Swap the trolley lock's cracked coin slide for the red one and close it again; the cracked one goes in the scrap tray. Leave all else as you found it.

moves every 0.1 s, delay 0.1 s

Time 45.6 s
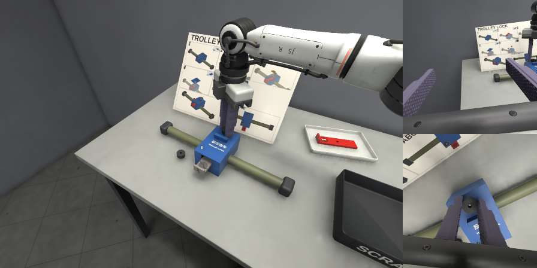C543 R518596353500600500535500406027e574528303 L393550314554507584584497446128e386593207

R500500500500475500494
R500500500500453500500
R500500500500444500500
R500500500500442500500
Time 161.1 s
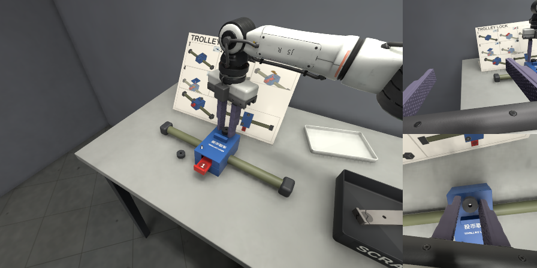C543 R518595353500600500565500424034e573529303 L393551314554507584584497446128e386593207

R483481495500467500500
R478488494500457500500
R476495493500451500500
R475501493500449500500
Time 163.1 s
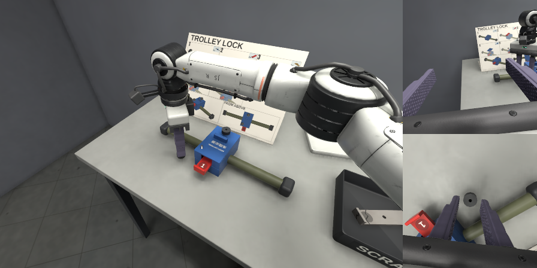C543 R483606343500600500476500597039e546537303 L393551314554507584584497446128e386593207

hold
R500501500
R500506500
R501511500
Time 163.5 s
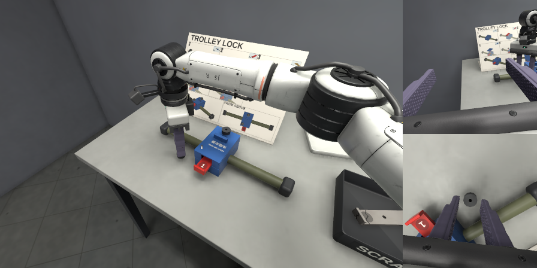C543 R483605343500600500476500597039e546537303 L393551314554507584584497446128e386593207

R500515501
R500515501
R500512500
R500508500
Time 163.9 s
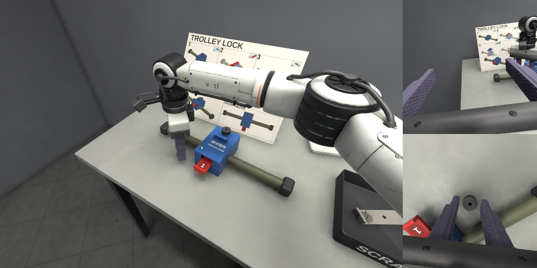C543 R483611343500600500476500597039e546540303 L393551314554507584584497446128e386593207

hold
hold
R500500500500500500484
hold
hold
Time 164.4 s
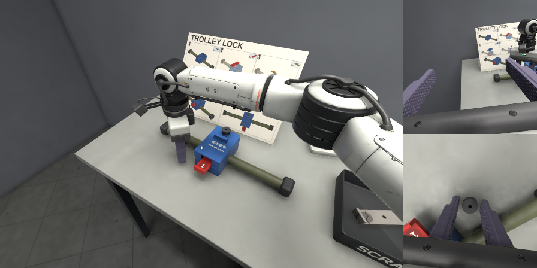C543 R483613343500600500476500597039e546541303 L393551314554507584584497446128e386593207

hold
hold
hold
R500499500500500500494
R500493500
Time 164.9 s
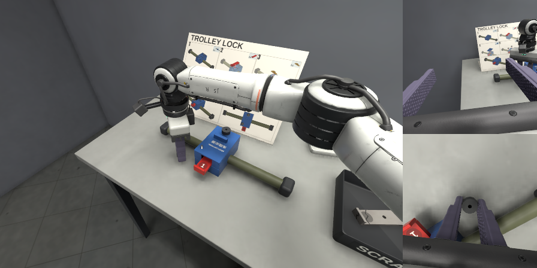C543 R483613343500600500476500597027e546541303 L393551314554507584584497446128e386593207

R500484500
R500475500
R500470500
R500471499
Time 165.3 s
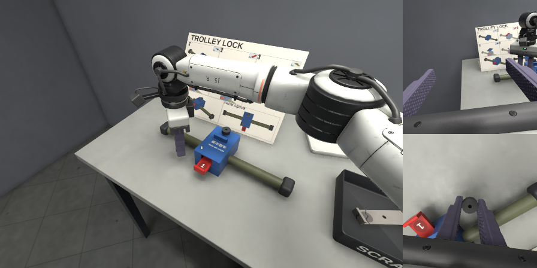C543 R483605343500600500476500597027e547538303 L393551314554507584584497446128e386593207

R500476500
R500487500
R500496500
R500500500
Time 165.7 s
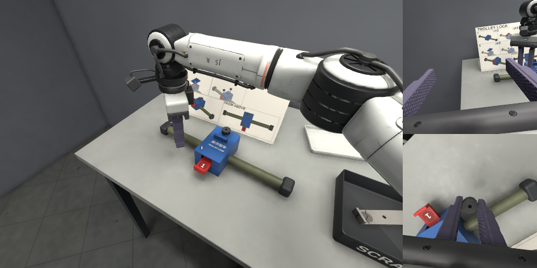C543 R483593344500600500476500597027e546529304 L393546316554507584584497446128e385589208

hold
R501500500500498500500
R504495499500491500500
R507490498500481500500
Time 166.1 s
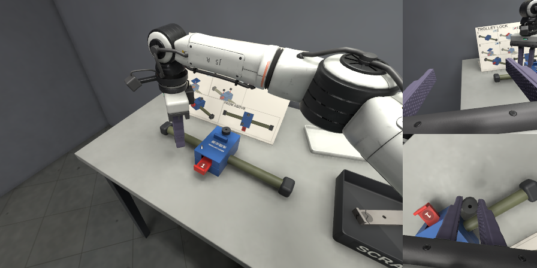C543 R483597343500600500473500596027e546533303 L393551314554507584584497446128e386593207

R509487498500467500500
R509487498500455500500
R510487497499450500500
R511487497499448499500
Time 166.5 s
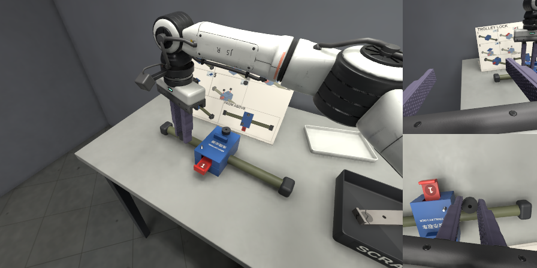C543 R487591342499600500427499568027e551531304 L393551314554507584584497446128e386593207

R511487497500447499500
R511488497500447500500
R511489496500447500500
R512491496500447500500
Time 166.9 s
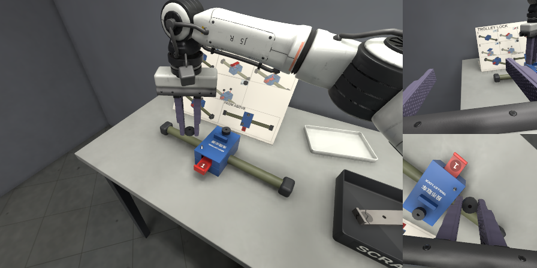C543 R492582342500600500400500496027e555524304 L393546316554507584584497446128e385589208

R512497497500448500500
R512505497500452499500
R508515498500468499500
R503520499500485500500
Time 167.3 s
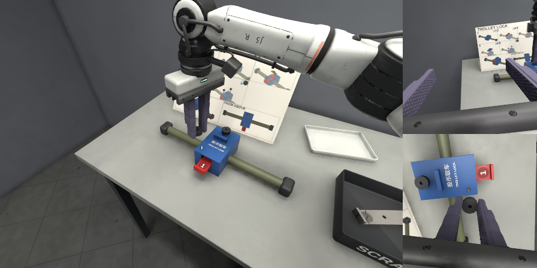C543 R497586340500600500429500430027e562529304 L393550314554507584584497446128e386593207

R500514500500495500500
hold
hold
R500499500500500500500
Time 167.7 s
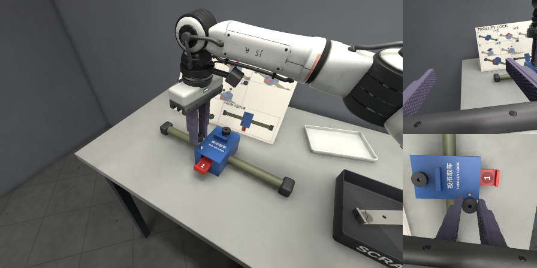C543 R497591339500600500435500424027e563532304 L393551314554507584584497446128e386593207

hold
R502501499
R504502498
R505502497
R504502497
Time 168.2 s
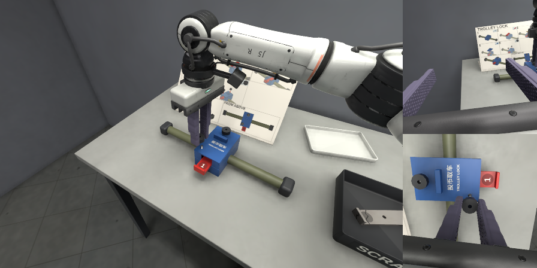C543 R498591339500600500435500424027e564532304 L393551314554507584584497446128e386593207

R504502497
R502504498
R500505499
R500506500
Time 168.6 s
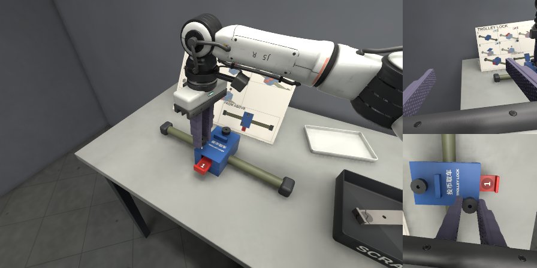C543 R499592338500600500435500424027e566532304 L393550314554507584584497446128e386593207

R500506500
R500506501
R500506500
R500506500
